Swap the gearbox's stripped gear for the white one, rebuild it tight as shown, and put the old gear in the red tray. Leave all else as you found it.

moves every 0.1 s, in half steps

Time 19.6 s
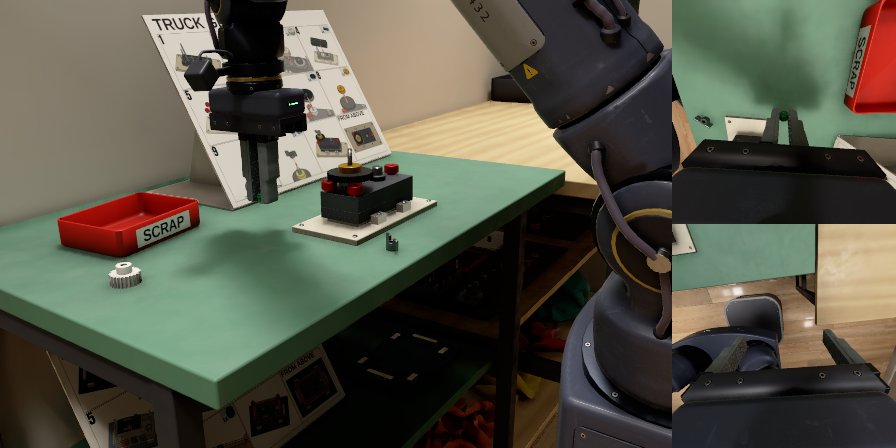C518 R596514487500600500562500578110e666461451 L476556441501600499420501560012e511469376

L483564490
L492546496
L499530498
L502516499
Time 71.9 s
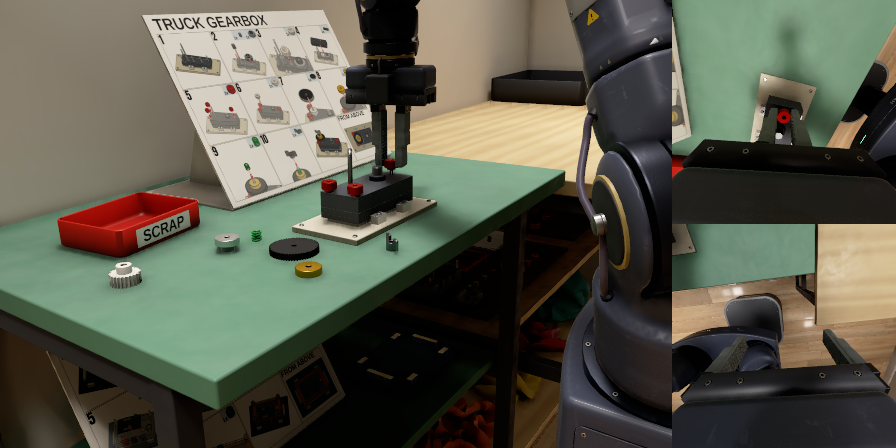C518 R596514487500600500562500578110e666461451 L518550470500600500589499454018e549463405

L510478510
L518486521
L533506541
L543526555
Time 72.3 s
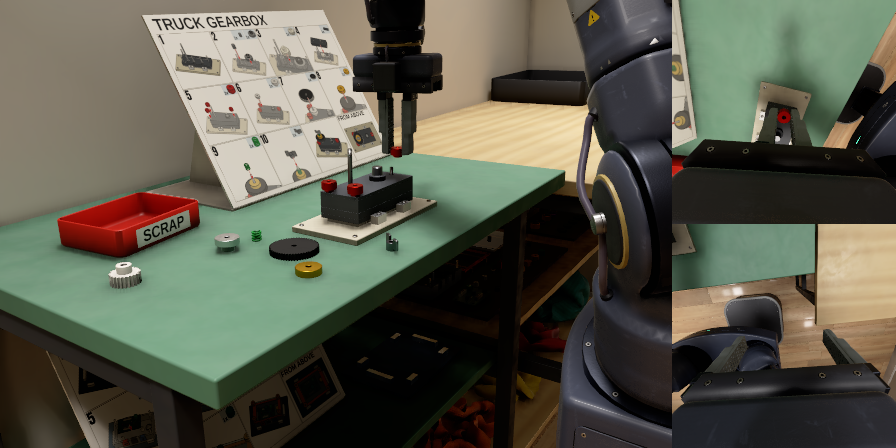C518 R596514487500600500562500578110e666461451 L522548475501600500589499454018e551464407

L545546557
L537556547
L525556531
L514546515
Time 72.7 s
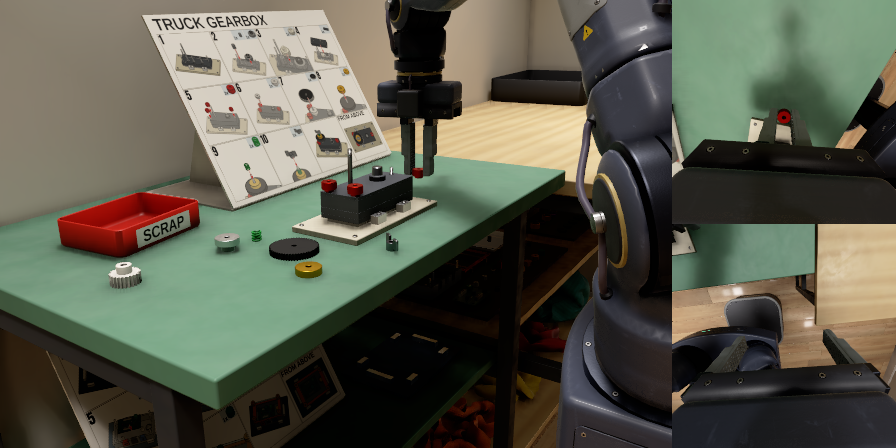C518 R596514487500600500562500578110e666461451 L530559486500600499588499453018e554472417

L504534505
L500522500
L500510497
L500502497
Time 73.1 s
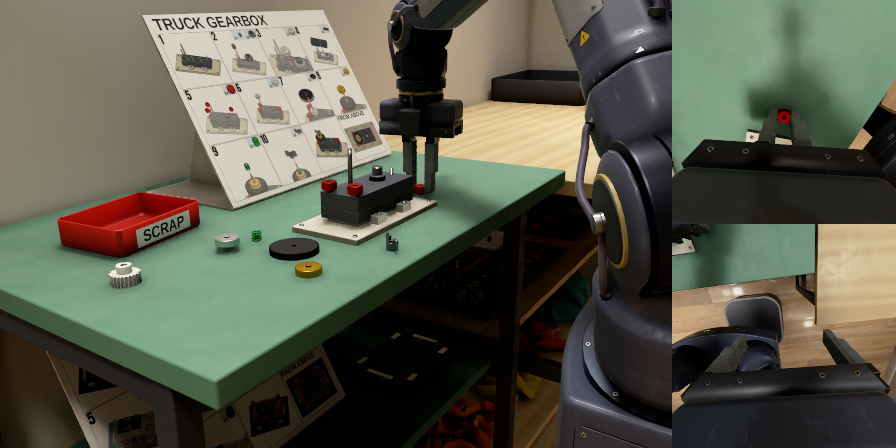C518 R596514487500600500562500578110e666461451 L530564487500600500589500453018e554473419

hold
hold
L500498497500500500510
L500498497501500502505
hold
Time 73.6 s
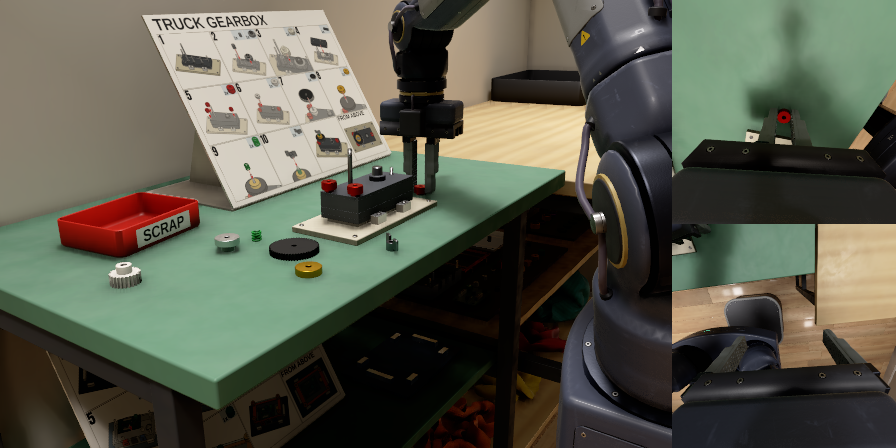C518 R596514487500600500562500578110e666461451 L530564487500600500588500453018e554473419

L500498497500500500500
hold
hold
L500492497
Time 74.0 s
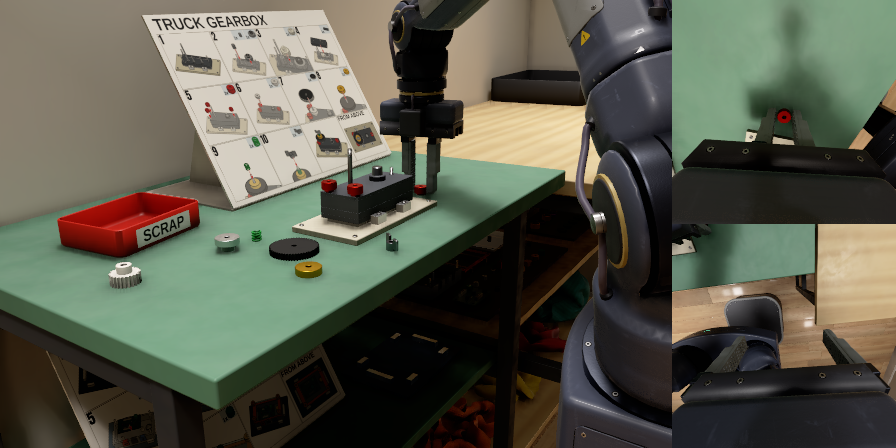C518 R596514487500600500562500578110e666461451 L530564486500600500588500453023e554473419

L500480497
L499468496501524502500
L496462491503566500500
L491460482504596502500
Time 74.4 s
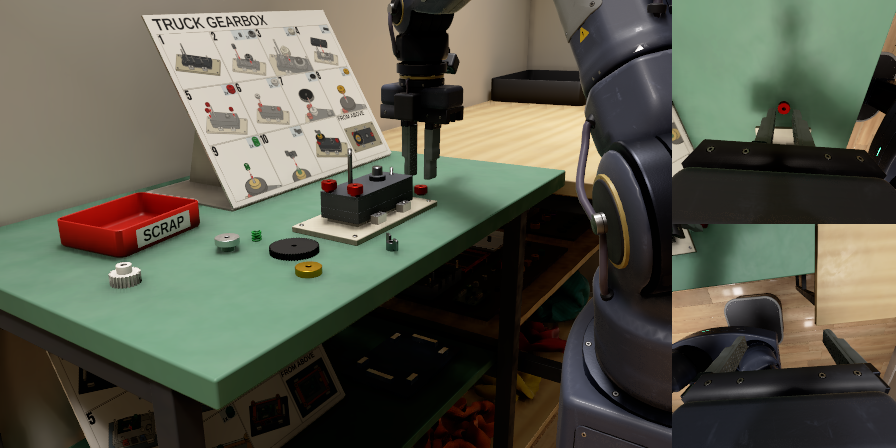C518 R596514487500600500562500578110e666461451 L529558486500600501570501429023e552471416

L488460474504604502500
L486462471502608503500
L485468469504606505500
L485470466504606505500
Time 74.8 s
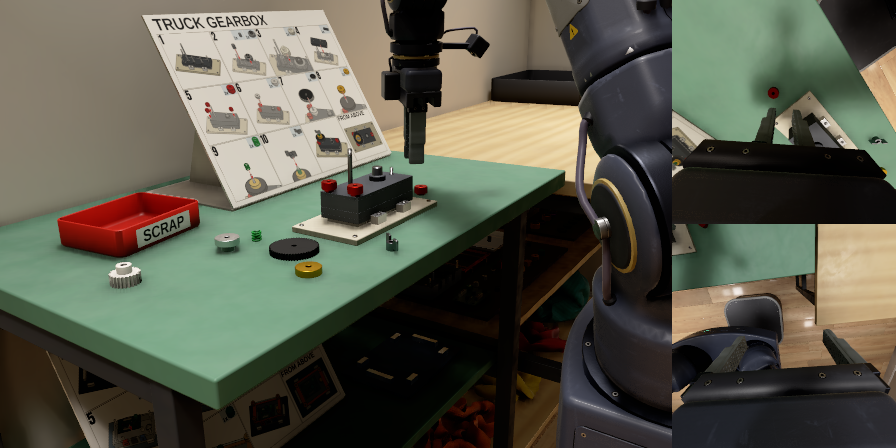C518 R596514487500600500562500578110e666461451 L526551480499600505500505400023e545465407

L483472463502608506500
L481474462503610508500
L481476462503608508500
L482476459502608509500
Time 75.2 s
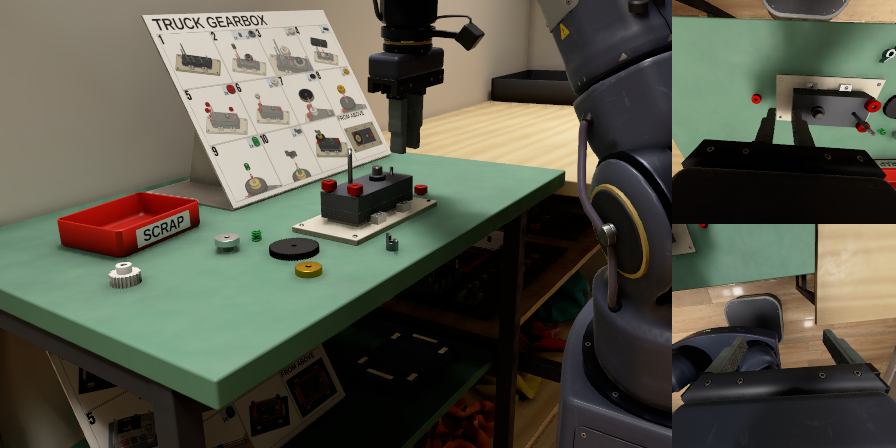C518 R596514487500600500562500578110e666461451 L522545472499600508429505430023e537461396

L480478460502606509500
L480480460503608510500
L480482460501608512500
L481484457502610513500
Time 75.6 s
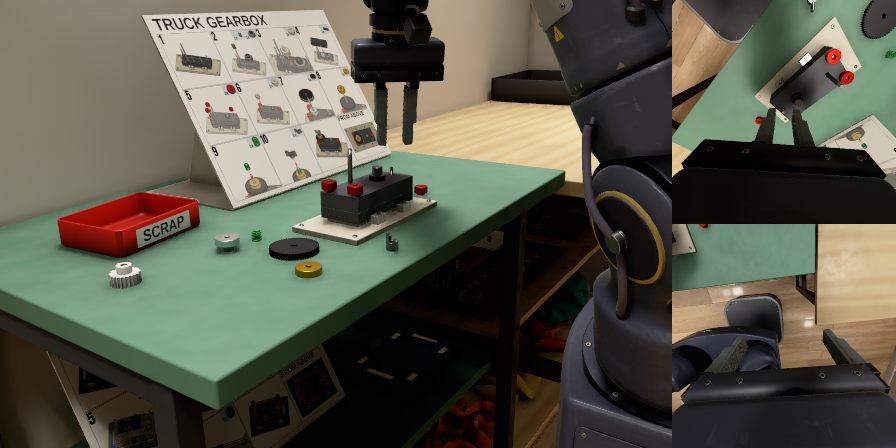C518 R596514487500600500562500578110e666461451 L518542464498599511400498502023e531459385

L479486458502606513500
L479488458501606514500
L479488458499608516500
L478492457499608516500
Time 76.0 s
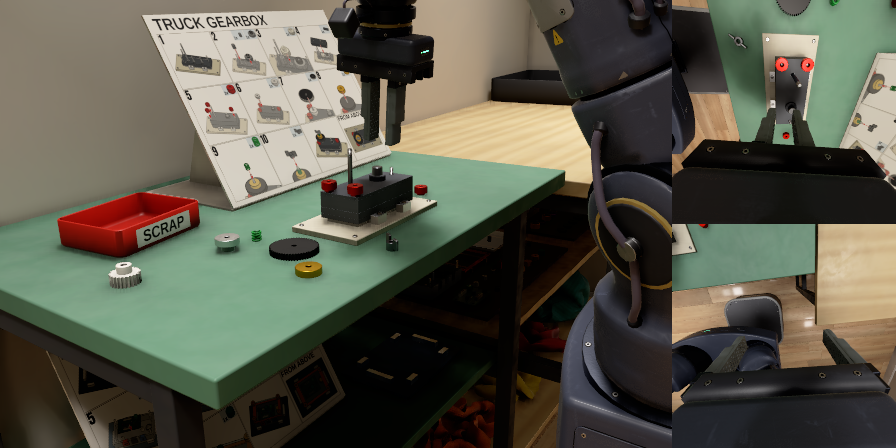C518 R596514487500600500562500578110e666461451 L513539456497599514431488571023e527459375

L479496458502604516500
L477500459502606516500
L477504459500606517500
L478512464500604520500
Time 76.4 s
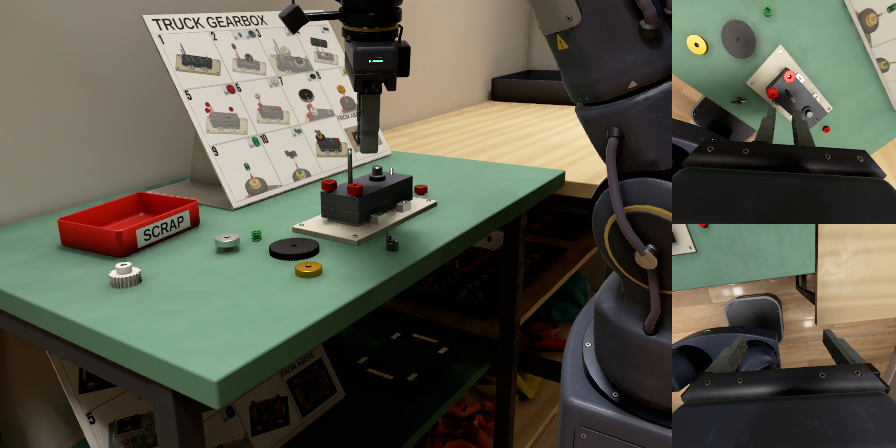C518 R596514487500600500562500578110e666461451 L508540447497599517502483599023e524459365

L482522469500604520500
L483532478500606520500
L487540490501606522500
L494542499500582517500
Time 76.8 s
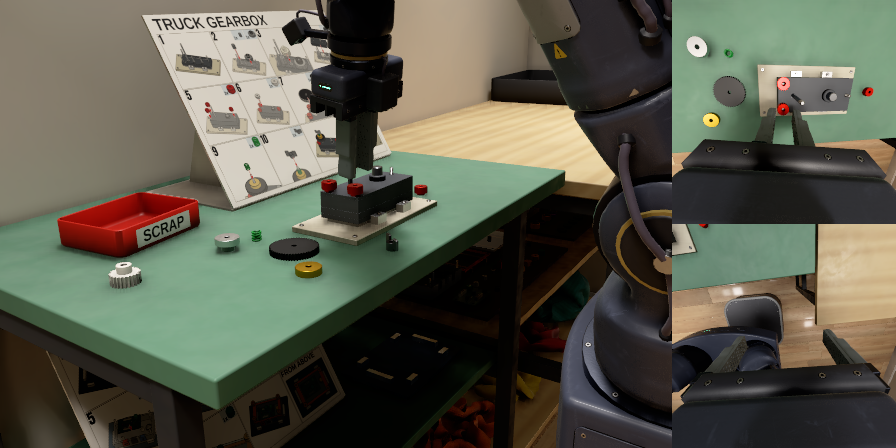C518 R596514487500600500562500578110e666461451 L505547444496598520571489570023e520461360

L498540504499540508500
L501528504500512503500
L501512502
hold
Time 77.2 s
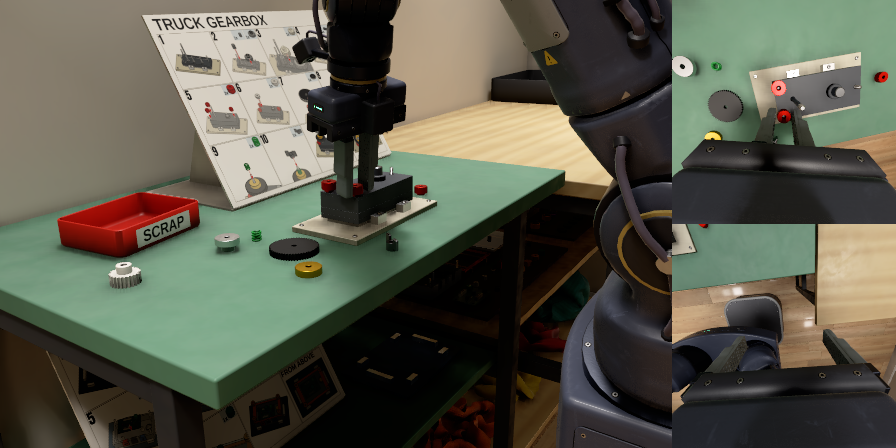C518 R596514487500600500562500578110e666461451 L505552445496598520578491561023e517462362

hold
L500498497500500500488
hold
hold
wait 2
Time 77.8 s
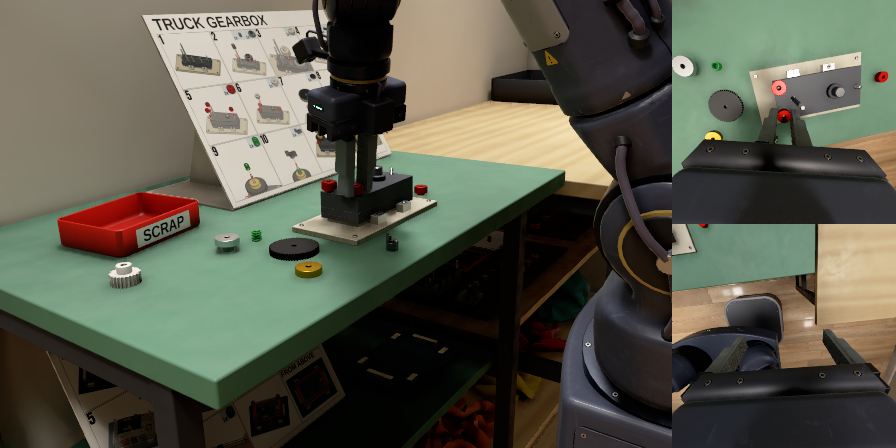C518 R596514487500600500562500578110e666461451 L505552445496598520578491561018e517462362

hold
L502500499502474493500
L502500499504432485500
L502500499506400478500
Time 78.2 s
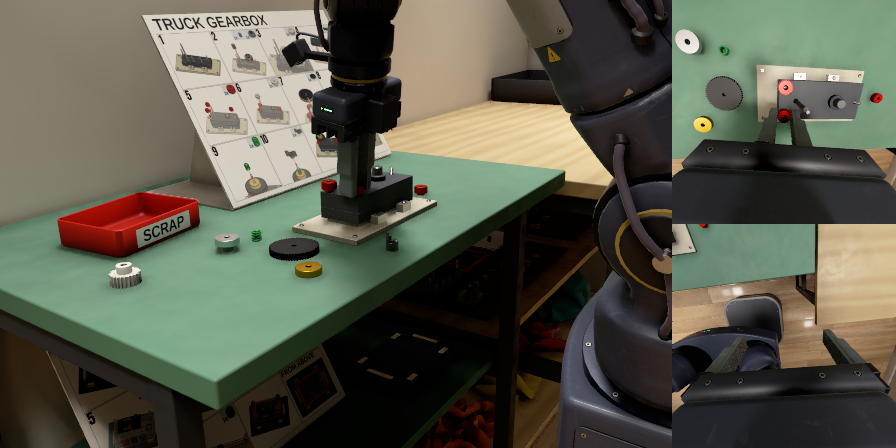C518 R596514487500600500562500578110e666461451 L505552445495598519555486583018e519462363

L502500499507388475500
L502500499508388477500
L502500499508386477500
L502500499509386476500
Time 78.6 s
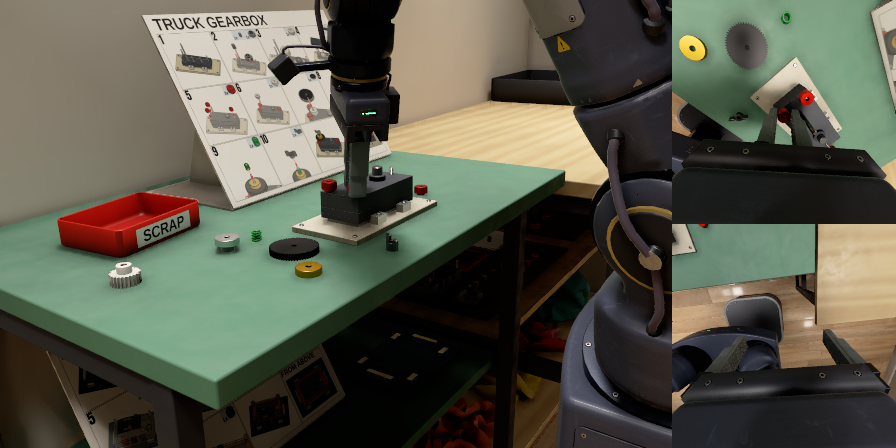C518 R596514487500600500562500578110e666461451 L505552445495598519474480594019e522460365

L502500499508390477500
L502500499508388477500
L500500500506388478500
L500500500505388476500
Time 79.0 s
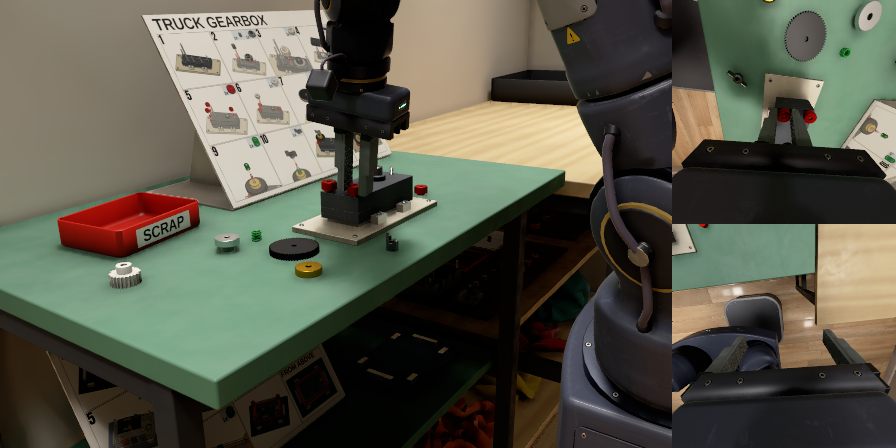C518 R596514486500600500562500578110e666461451 L505552445496598520411488544018e526458366

L500500500505388476500
L500502500506386478500
L502502499506386478500
L502500499505388476490
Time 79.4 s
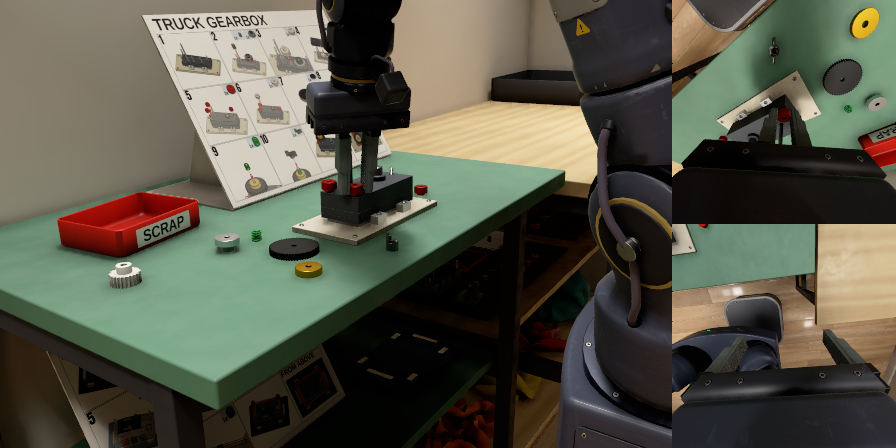C518 R596514487500600500562500578110e666461451 L505552445495598520407503464018e530457368

L502500499507386475500
L500500500507388475500
L500500500507388475500
L500500500508388474500
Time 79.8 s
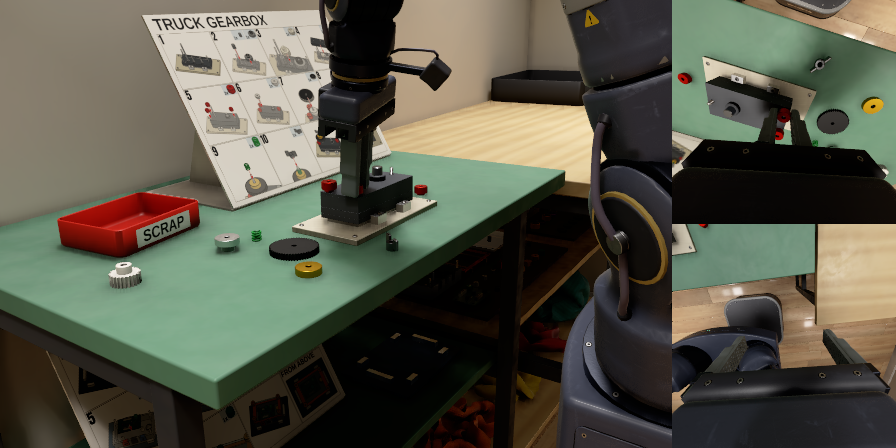C518 R596514487500600500562500578110e666461451 L505552445495598518465515408018e533455371

L500500500511388474500
L502500499509388476500
L502500499509388476500
L502500499508390477500
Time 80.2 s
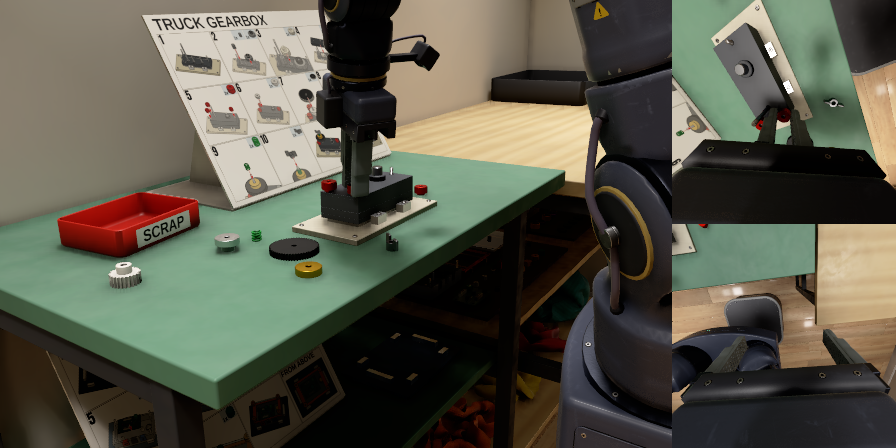C518 R596514487500600500562500578110e666461451 L505552445496598519545519413019e537454373

L500500500508386477500
L500500500508386477500
L500502500507388480500
L500502500505412484500
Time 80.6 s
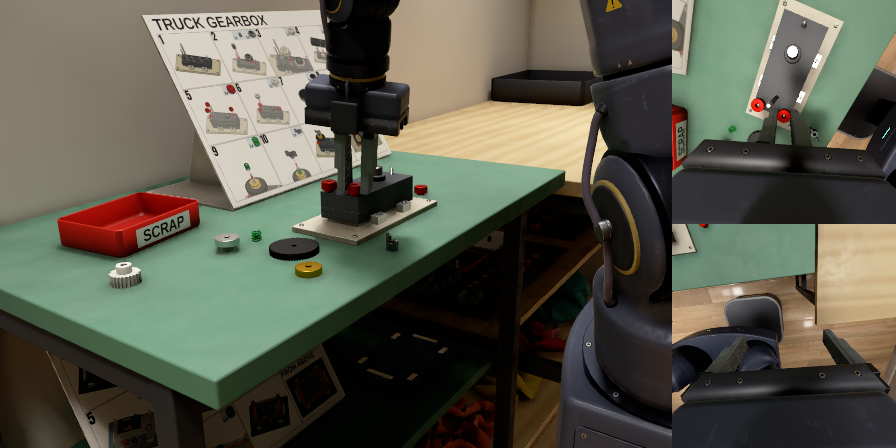C518 R596514486500600500562500578110e666461451 L505552445496598520596509474018e542453376

L500502500502456493500
hold
L502502499500500500500
hold
hold
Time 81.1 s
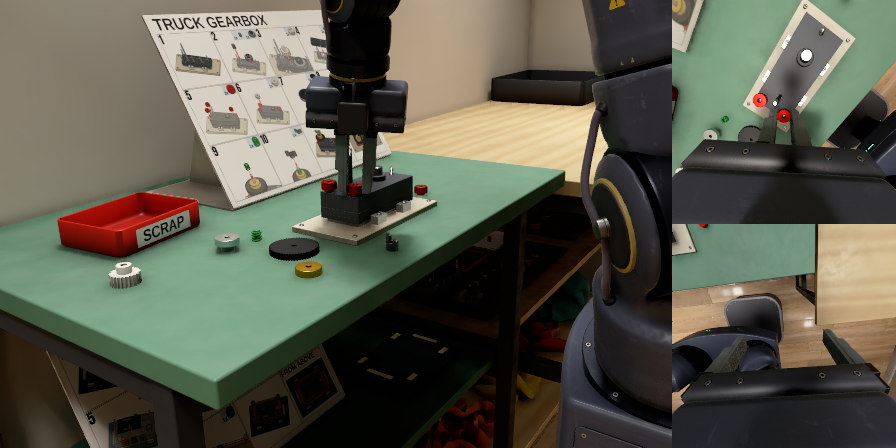C518 R596514487500600500562500578110e666461451 L505552445497598520599506486018e543453377

L502498499500500500500
hold
hold
hold
L502498499500500500500
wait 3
L502500499501506502510
L500502497501512504506
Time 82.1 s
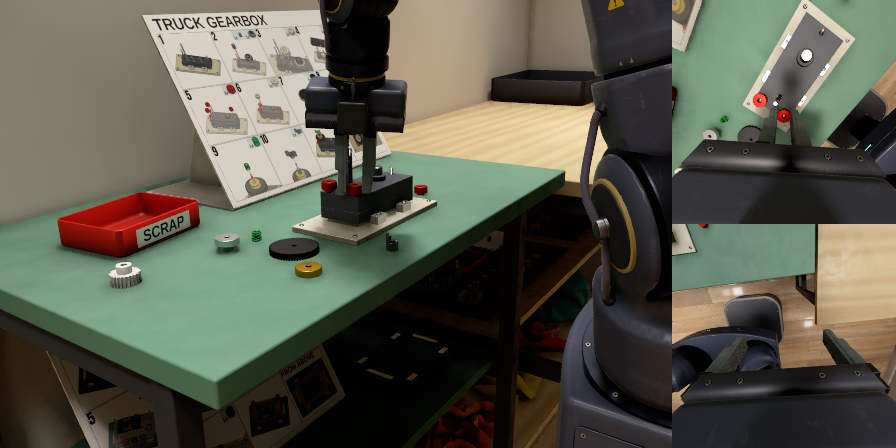C518 R596514487500600500562500578110e666461451 L505552445497598520599506485018e543453377

L500502497500520507500
L500502497500534510500
L500502497498566517500
L499498498497598522500
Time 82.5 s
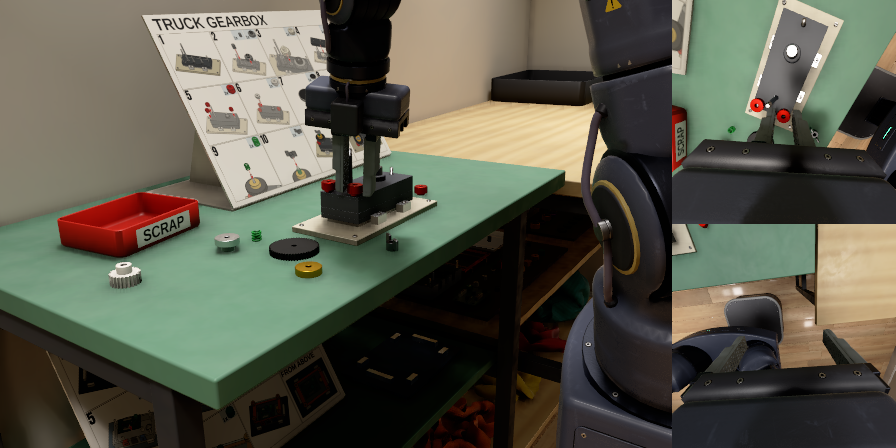C518 R596514487500600500562500578110e666461451 L505552445496598520590512457024e541454376

L500498500496614525500
L500498500496618525500
L500500497495618524500
L503498498495618524500
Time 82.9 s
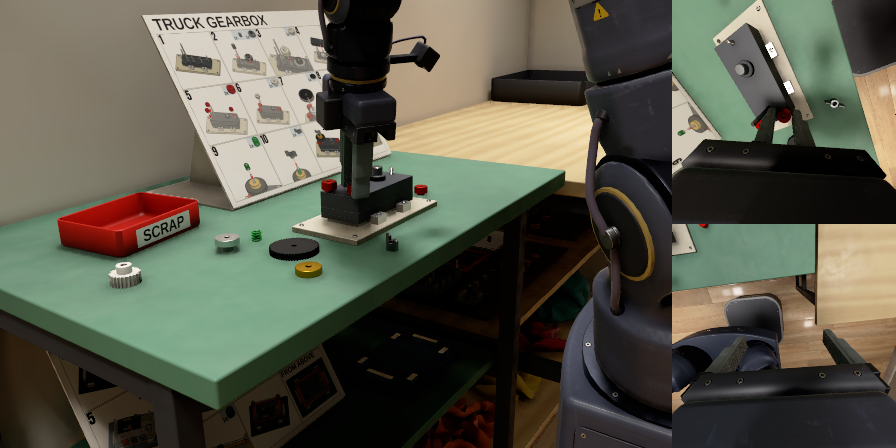C518 R596514487500600500562500578110e666461451 L505552445496598521524521405024e536454372

L502498499495618524500
L502498499495618526500
L499500498496616525500
L500500497495616524500
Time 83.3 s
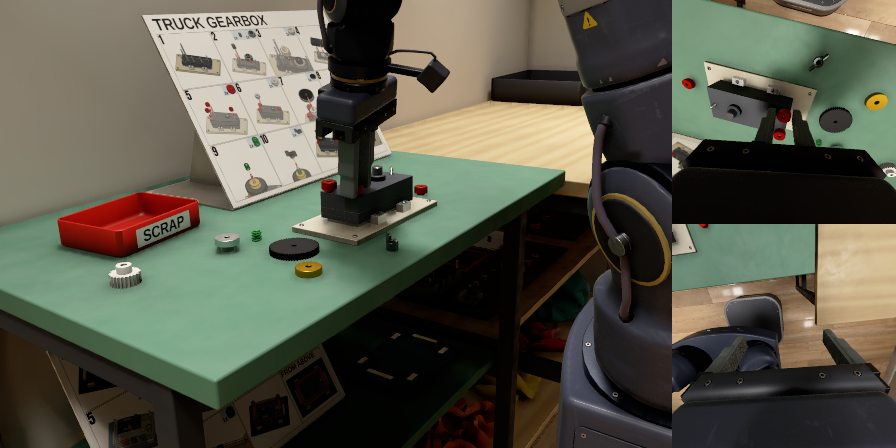C518 R596514487500600500562500578110e666461451 L505552445496598521440514421024e532456369

L500498497493616525500
L502498499493618525500
L502498499495618524500
L502500499495620524500
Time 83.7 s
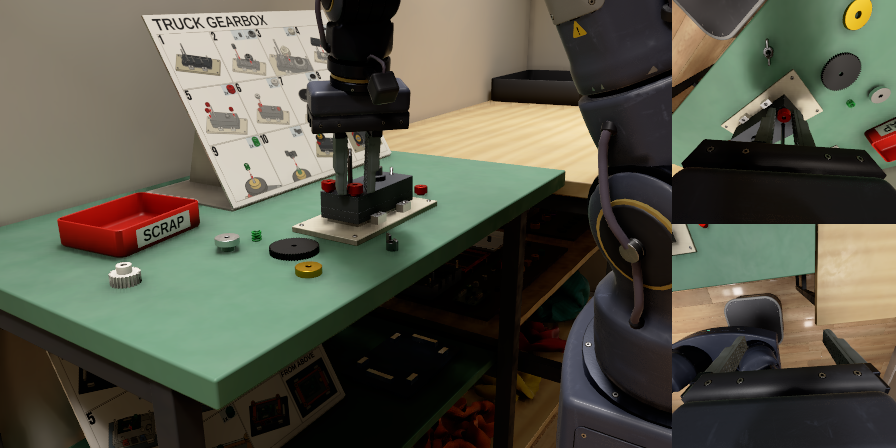C518 R596514487500600500562500578110e666461451 L505552445496598520400497494024e528457367

L500500497496618525500
L500500497496618525500
L500498497496618525500
L502498499495618524500
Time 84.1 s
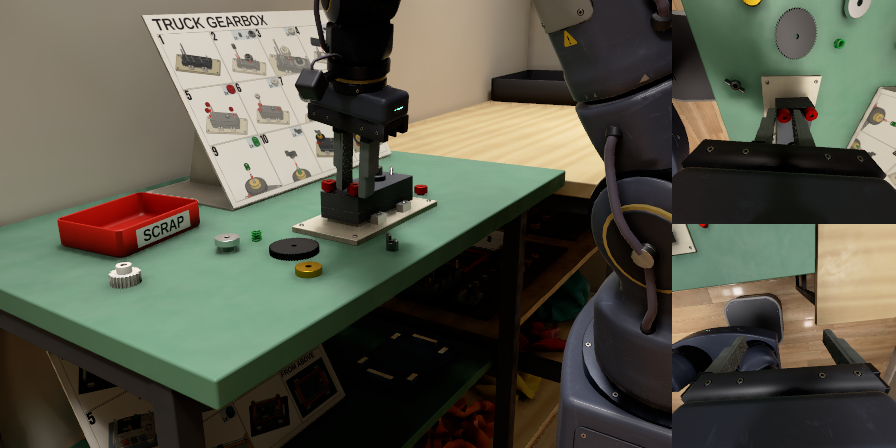C518 R596514487500600500562500578110e666461451 L505552445496598521432482571024e524459365

L502500499493618525500
L500500500495618526500
L500498500496620525500
L502498499495616524500
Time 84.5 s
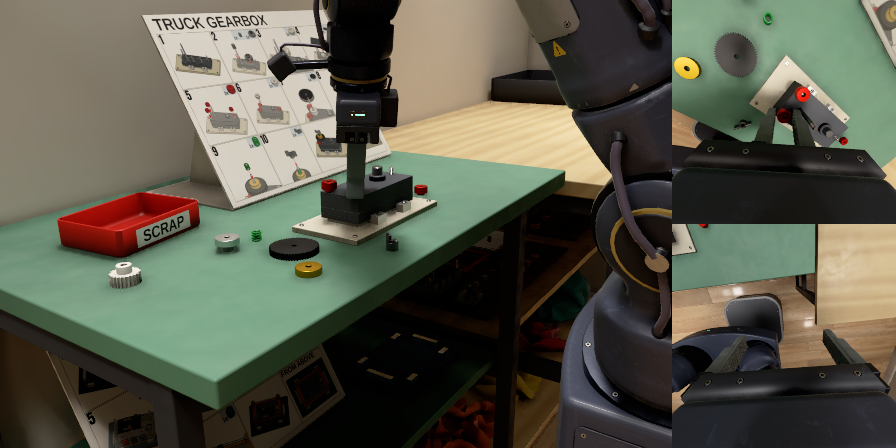C518 R596514487500600500562500578110e666461451 L505552445496598520514481597024e520461364

L500498497495616524500
L502500499497610522500
L502500499498572514500
L502498499499528506500
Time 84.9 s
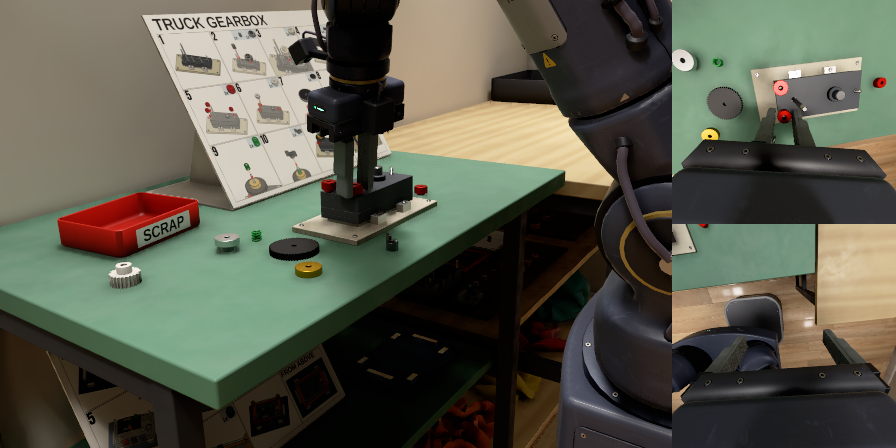C518 R596514487500600500562500578110e666461451 L505552445496598520577490563024e517463362

hold
L500498497
L500500497500498500490
L500500497500496500500
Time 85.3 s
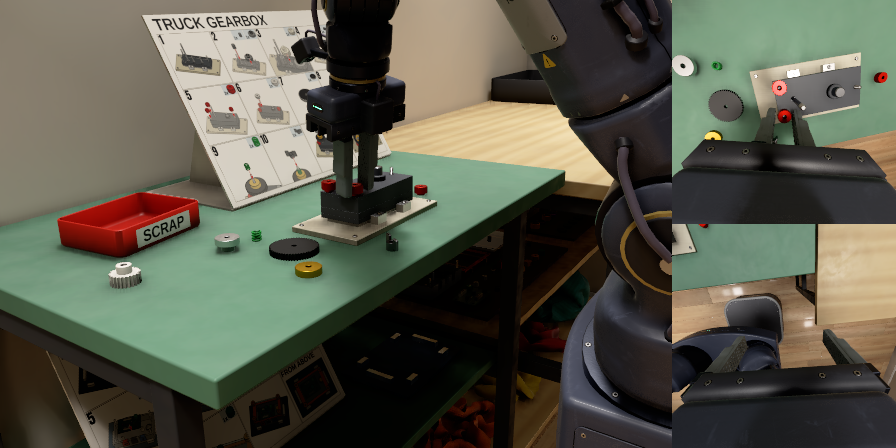C518 R596514487500600500562500578110e666461451 L505552445496598520578490562024e517463362

L502498499502490499500
L502498499502480496500
L502498499501466494500
L502498499502434486500
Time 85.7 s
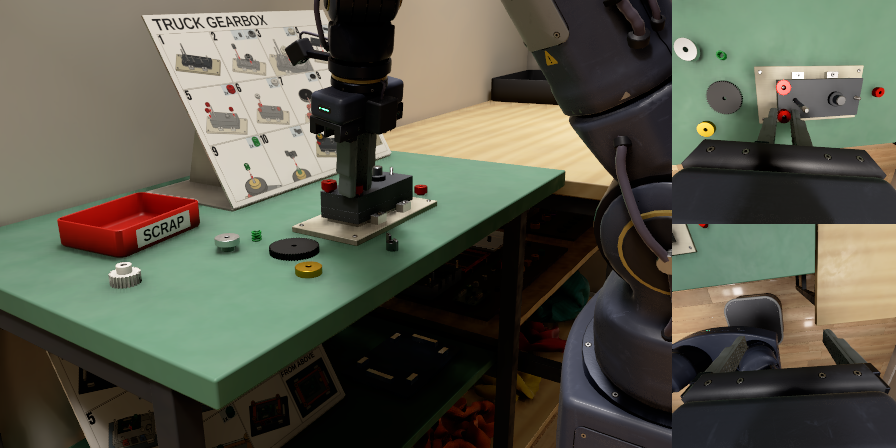C518 R596514487500600500562500578110e666461451 L505552445495598520564488576019e518462362

L502498499506402478493
L502498499507386475500
L502498499508382474500
L502500499508384474500
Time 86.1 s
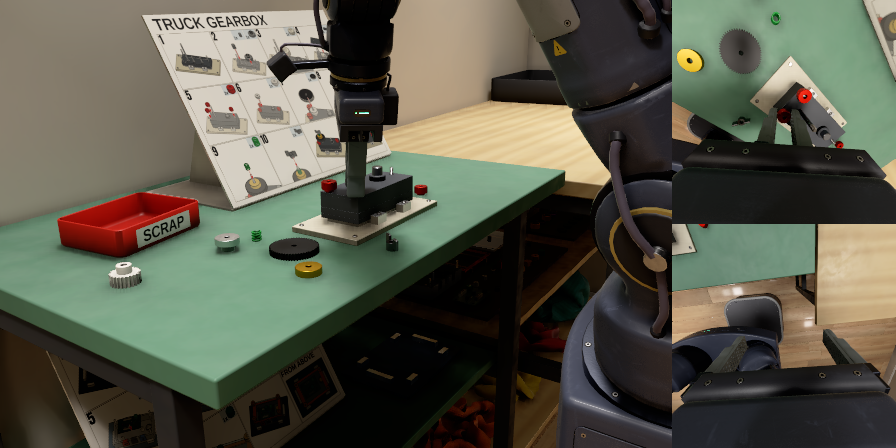C518 R596514487500600500562500578110e666461451 L505552445496598519485480597019e521460364

L502500499508384477500
L502500499508382477500
L502500499508382477500
L502500499507382475500
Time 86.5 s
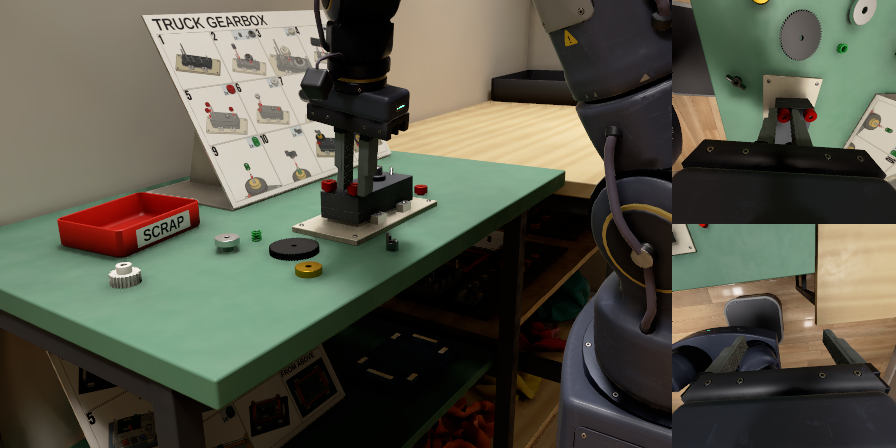C518 R596514486500600500562500578110e666461451 L505552445496598520414486549019e525458366

L502500499505384476504
L502500499505382476500
L502500499505382476500
L500500500507382475500
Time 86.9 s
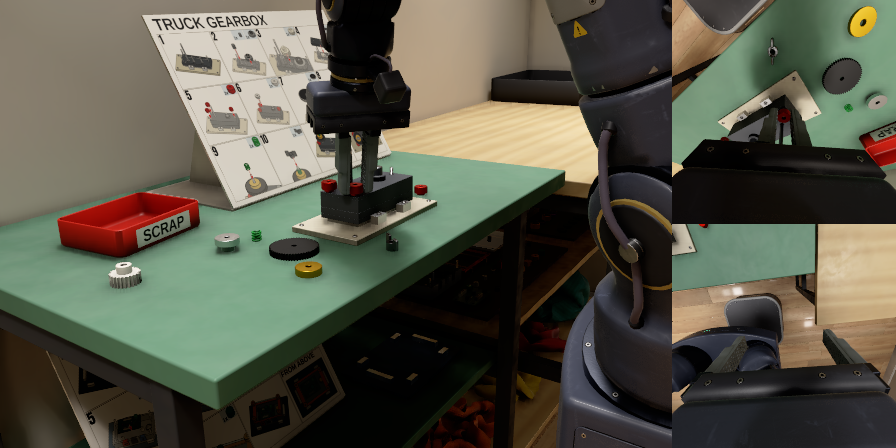C518 R596514487500600500562500578110e666461451 L505552445495598520406502467018e529457368

L500500500507384475504
L500500500505380474500
L500500500507382472500
L500500500508380474500
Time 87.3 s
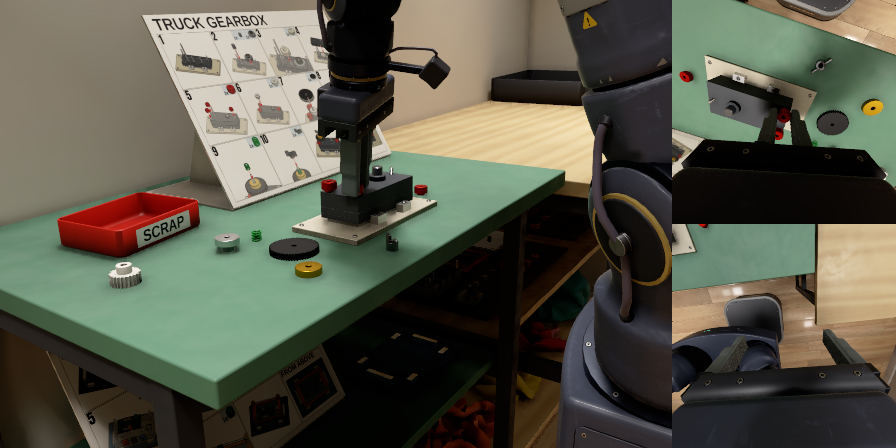C518 R596514487500600500562500578110e666461451 L505552445496598519466517408019e532456370

L500500500507382475500
L500500500507382475504
L500500500509380476500
L500500500508382477500e528494514
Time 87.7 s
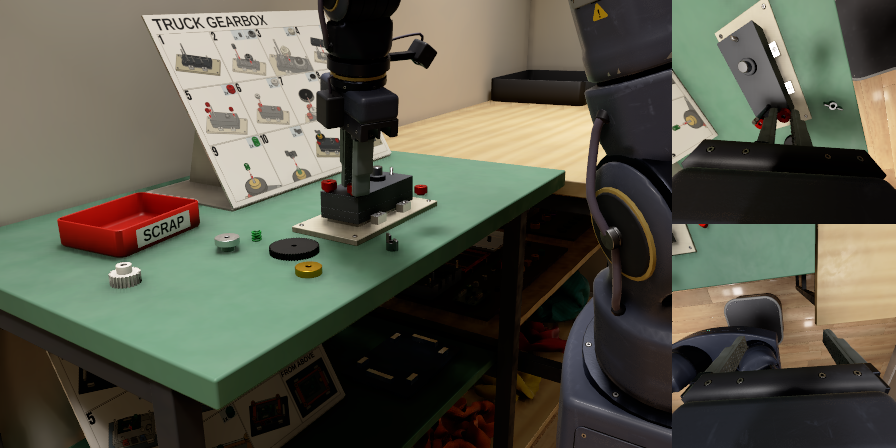C518 R596514487500600500562500578110e666461451 L505552445496598520551519416019e537454373

L502500499508380477500
L502502499508382477500
L500502497506392478500
L500502497504430485500
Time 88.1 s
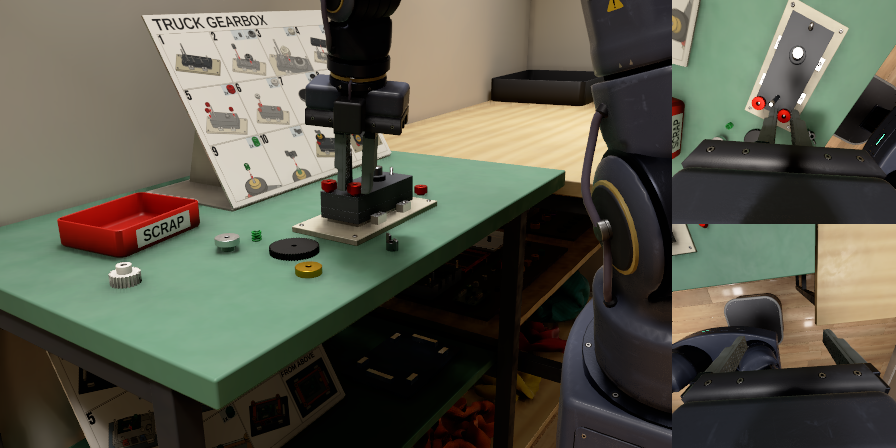C518 R596514487500600500562500578110e666461451 L505552445496598521598508480018e542453376

L500502497501472494500
hold
hold
L502502499498506501510
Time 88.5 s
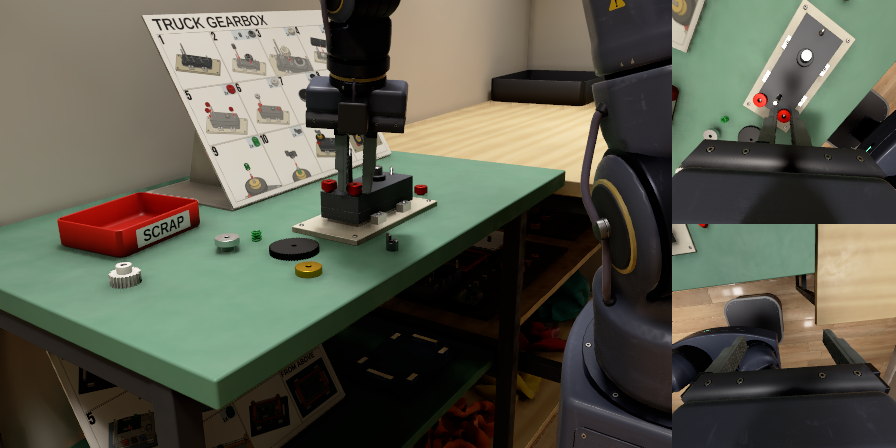C518 R596514487500600500562500578110e666461451 L505552445496598521599507485018e543453376

L500502497500512503506
L500502497499520506500
L500502497499534508500
L500500497496568515500
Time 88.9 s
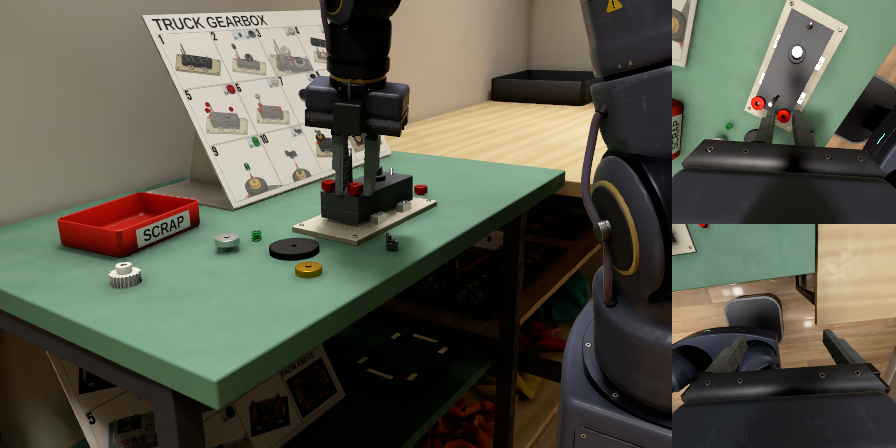C518 R596514487500600500562500578110e666461451 L505552445497598521594510467024e542454376

L502498499497602522500
L500498500496616525500
L502500499495620526500
L500498497493618525500
